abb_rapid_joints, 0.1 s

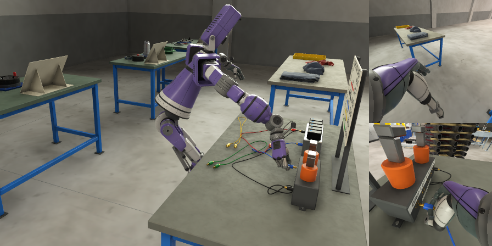R joints 120 91 -127 67 -124 47 -43, 340 -775 38, 45 -18 -87, -53 -84 -11, 3, tips 18 33 106, 19 59 108, 7 45 62, -10 44 56. L joints 23 40 36 128 44 -91 54, 438 412 179, 35 -35 -87, -71 -70 0, 96, tips 15 12 123, 21 -106 124, 4 -106 125, -13 -107 122. Torso joints 411. Base. Camera -316 -2019 739, 13 93 -35, 99 -12 3
T_ROB_R: MoveAbsJ [120.4,90.8,-127.0,67.3,-124.5,46.8,-42.9], vmax, fine, tool0;
T_ROB_R: g_MoveTo 3.5;
T_ROB_R: Set_thumb [18.0,33.3,106.2];
T_ROB_R: Set_index [18.8,58.5,107.7];
T_ROB_R: Set_middle [6.7,45.1,61.7];
T_ROB_R: Set_ring [-10.0,43.8,55.9];
T_ROB_L: MoveAbsJ [22.9,40.3,36.5,128.5,44.0,-90.9,54.2], vmax, fine, tool0;
T_ROB_L: g_MoveTo 96.0;
T_ROB_L: Set_thumb [15.1,12.0,123.1];
T_ROB_L: Set_index [21.1,-105.7,124.2];
T_ROB_L: Set_middle [4.0,-106.2,125.3];
T_ROB_L: Set_ring [-12.5,-106.9,121.6];
Set_torso [411.0];
Set_base [0.0,0.0,0.0];

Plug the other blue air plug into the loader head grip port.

T_ROB_R: MoveAbsJ [120.0,89.8,-127.2,65.9,-123.4,46.3,-43.4], vmax, fine, tool0;
T_ROB_R: g_MoveTo 0.0;
T_ROB_R: Set_thumb [18.7,40.3,102.4];
T_ROB_R: Set_index [20.4,49.9,103.2];
T_ROB_R: Set_middle [6.6,45.1,61.6];
T_ROB_R: Set_ring [-10.0,43.5,55.2];
Set_base [0.0,-0.1,0.0];
